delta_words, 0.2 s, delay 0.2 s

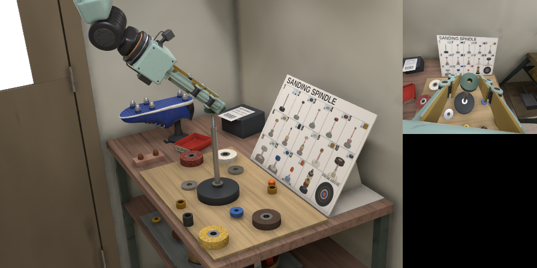R -14 548 1448, 71 68 17, 24 0 -97, 58. Camera 858, -3 41 91, 100 8 0

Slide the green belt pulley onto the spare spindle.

R left 8 down 5 away 3 close 3
